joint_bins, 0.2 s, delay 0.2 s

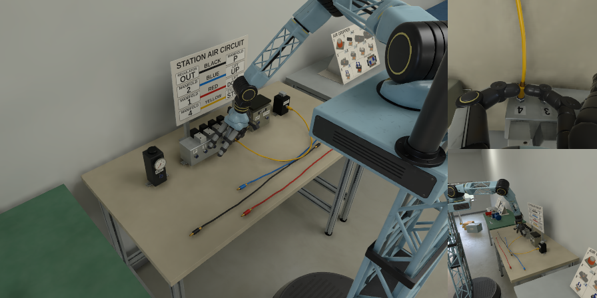R joints 35 87 40 96 -103 34 -27, 706 -16 47, 14 5 -99, -11 99 3, 5, tips 0 -16 157, 30 126 155, 0 12 159, -30 127 155. Torso joints 904. Base. Camera -213 828 1008, 59 -50 -63, -65 -76 0

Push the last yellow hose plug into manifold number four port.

128 128 128 128 128 128 128 11 128 124 130 128 128 128 128 135 131 128 128 128 128 128 128 128
